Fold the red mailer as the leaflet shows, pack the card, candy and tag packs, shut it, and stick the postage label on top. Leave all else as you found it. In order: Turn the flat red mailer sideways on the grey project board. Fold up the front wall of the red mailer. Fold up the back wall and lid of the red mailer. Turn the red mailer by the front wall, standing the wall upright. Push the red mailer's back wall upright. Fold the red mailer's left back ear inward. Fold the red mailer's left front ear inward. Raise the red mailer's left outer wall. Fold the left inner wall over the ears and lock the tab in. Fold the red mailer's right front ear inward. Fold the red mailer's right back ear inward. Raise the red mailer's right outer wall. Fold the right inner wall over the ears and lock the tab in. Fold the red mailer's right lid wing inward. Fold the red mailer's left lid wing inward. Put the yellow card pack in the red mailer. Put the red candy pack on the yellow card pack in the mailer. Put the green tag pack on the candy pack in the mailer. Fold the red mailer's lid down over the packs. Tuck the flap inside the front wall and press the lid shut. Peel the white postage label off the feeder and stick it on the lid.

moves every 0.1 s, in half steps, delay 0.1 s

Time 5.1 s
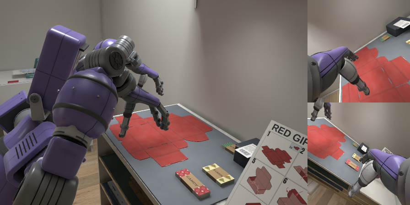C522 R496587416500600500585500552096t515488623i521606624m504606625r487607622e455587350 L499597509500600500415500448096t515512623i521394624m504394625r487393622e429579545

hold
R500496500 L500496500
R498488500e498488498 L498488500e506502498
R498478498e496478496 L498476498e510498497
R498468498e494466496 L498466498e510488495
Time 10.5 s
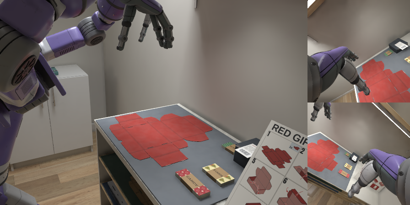C522 R496530419500600500588500548096t515488623i521606624m504606625r487607622e443524354 L504540512500600500412500452096t515512623i521394624m504394625r487393622e439539540

E569555
hold
hold
hold
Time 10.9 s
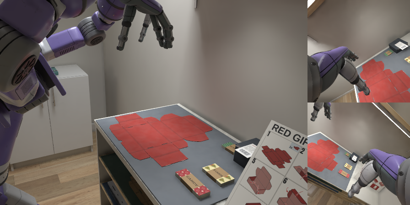C522 R496530420500600500588500548096t515488623i521606624m504606625r487607622e443524354 L504540512500600500412500452096t515512623i521394624m504394625r487393622e439539540

hold
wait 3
Lt509495502i500496498m500499500
Lt540471500i502488494m500489498r500495499
Lt558440485i504472483m500473493r498485494
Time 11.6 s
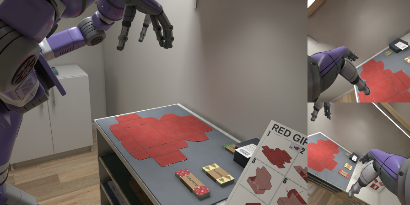C522 R496530420500600500588500548096t515488623i521606624m504606625r487607622e443524354 L504540512500600500412500452096t517511623i521394624m504394625r487393622e439539540

Lt546417465i505465474m500466486r497477488
Lt504415453i504472477m500473485r496475484
Lt481442466i502487487m500485489
Lm501490491r498488490
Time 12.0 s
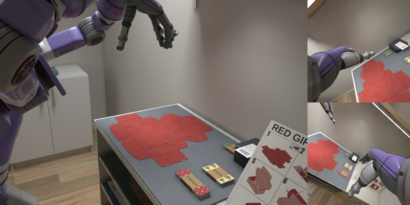C522 R496530420500600500588500548096t515488623i521606624m504606625r487607622e443524354 L504540512500600500412500452050t579425591i526361603m504358612r484369610e439539540

Lt489492496i500499498m501493493r499492492
Lt494497499
Rt509505502i500504498m500501500 Lm500498498
Rt540530500i501512494m500511498r500505499
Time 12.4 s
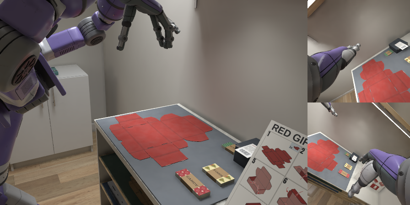C522 R496530420500600500588500548096t515488623i521606624m504606625r487607622e443524354 L504540512500600500412500452030t557397575i526357597m505347603r483356598e439539540

Rt558560485i504528483m500526493r498515494
Rt546583464i505535474m500534486r497523488
Rt504585453i505528477m501527485r496525484
Rt481557466i502513487m501516488
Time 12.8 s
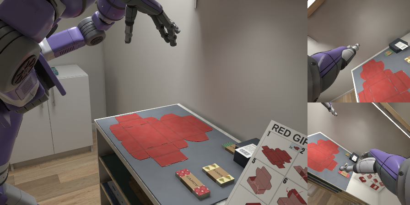C522 R496530420500600500588500548071t576545609i524630611m504633618r486622616e443524354 L504540512500600500412500452030t555396574i526356596m505347602r482355598e439539540

Rt478527485m500509491r498513488
Ri500503496m500506494
Rt495503499r499505495
R503502500i501503496m500502498
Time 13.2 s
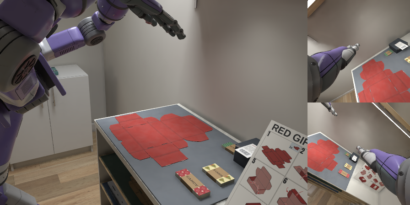C522 R496530420500600500588500548029t558603575i526641600m504651604r483643599e443524354 L504540512500600500412500452030t555396574i526356596m505347602r482355598e439539540

R508504499m500502499r500501499
R517510497504498498500
R526516494505496496500t500500499
R536524494508494496500
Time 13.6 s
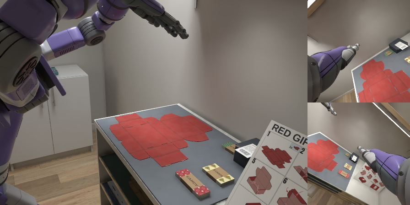C522 R498531419500600501588499548029t556604575i527641600m504654602r482644597e444525354 L504540512500600500412500452030t555396574i526356596m505347602r482355598e439539540

R546530494508494496500m500500499
R557540496509494494500
R564550497510492493500m500500499
R569560500511492491500t499500500
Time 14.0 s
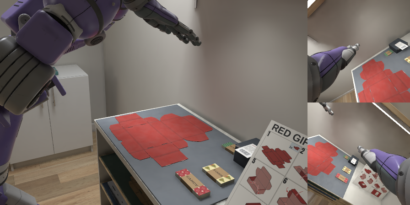C522 R507538418503600507585493551029t556603574i527641600m504653602r482645597e449534352 L504540512500600500412500452030t555396574i526356596m505347602r482355598e439539540

R573568505510490490500m500500501
R576580515511490488500
R574590524511488488500t499501500
R571598534512488487500
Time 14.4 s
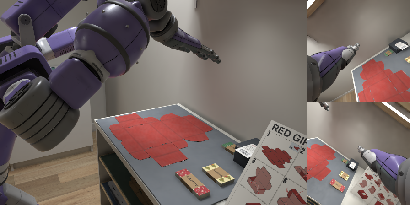C522 R523552420509598516581483557029t555604574i527641600m504654602r482645597e458551352 L504540512500600500412500452030t555396574i526356596m505347602r482355598e439539540

R568604546511488485500t500500501m500500499e542616530
R560610560510486483500t501500500e535614537
R552610572508484481500m500500499e529616548
R543612580509486484500e524616559
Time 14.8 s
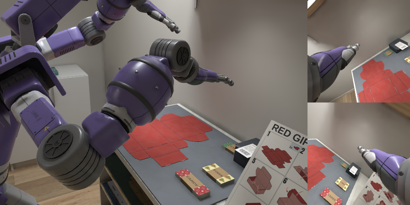C522 R538574430517595525572470562029t555604574i527641600m504653602r482645597e467574357 L504540512500600500412500452030t555396574i526356596m505347602r482355598e439539540

R537614586508486489500e520612571
R530616585505488496500t501500500e514604579
R521620591502488501500e512598590
R509618600500486503500t499500500e507586596
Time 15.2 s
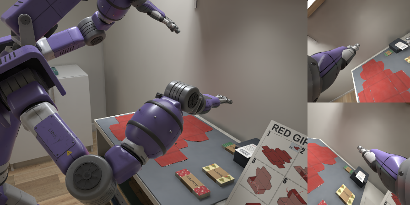C522 R546599448521592532563462567029t556604574i527641600m504653601r482645597e472598372 L504540512500600500412500452030t555396574i526356596m505347602r482355598e439539540

R495616613499484504500t497501500e502576603
R482608625496482505500e497568606
R469596628496480502500t499500500e493556606
R458582630494478501500e488544602
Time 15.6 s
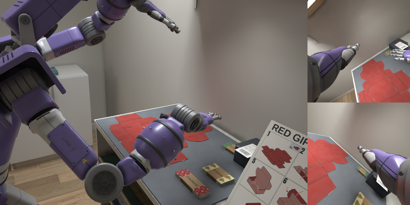C522 R545623471514593533556465575028t555604574i527641600m504653601r482645597e473614394 L504540512500600500412500452030t555396574i526356596m505347602r482355598e439539539

R447572632496476499500e485536603
R442556628497476498500e483528596
R440546622497476498500e480520589
R439534609495478496500e480512582
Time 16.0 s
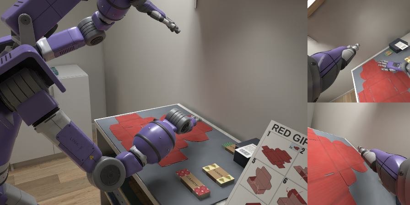C522 R535639499508594532542467585029t555604574i527641600m504653601r482645597e470622415 L504540512500600500412500452030t555396574i526356596m505347602r482355598e439539540

R441526596496480495500e480508569
R443520587498480496500e480506562
R453512569498484496500e484502550
R460506555498488496500e486500539
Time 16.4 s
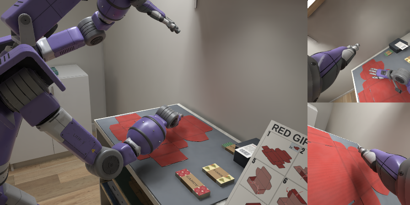C522 R521645523506595530526469592029t555604574i527642600m504653601r482645597e465624434 L504541512500600500412500452030t555396574i526356596m505347602r482355598e439539540

R471502541500492497500e490500527
R481504526500494497500e493500517
R493502510e495500506
hold
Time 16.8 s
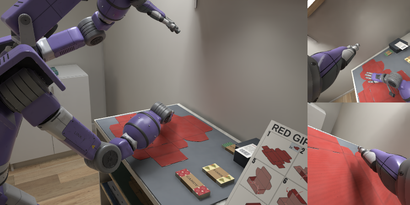C522 R515646530506595530519469593029t555604574i527642599m504653601r482645597e463624438 L504540512500600500412500452030t555396574i526356596m505347602r482355598e439539539

hold
hold
L500502500
L502506501500502500500
L506514502497504500500
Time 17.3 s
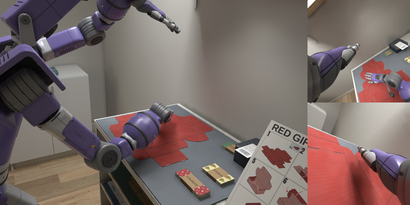C522 R515646530506595530520469593029t555604574i527642599m504653601r482645597e463624438 L504541512500600500412500452030t555396574i526356596m505347602r482355598e439539540

L509524504494508501500
L511534505493510500500e502536514
Re500500500 L513542507491512499500e505550514
L514550508488514499500e503562517
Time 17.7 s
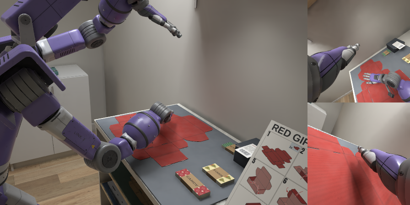C522 R515646530507595530520469593029t555604574i527642599m504653601r482645597e463625438 L506545513500600497410499457030t555396574i526356596m505347602r482355598e439544542

L515558511487516498500e502564518
R497504500 L515570513487516498500e494578523
L514574515486518495500e489584522
L512578518485518494500e483592520
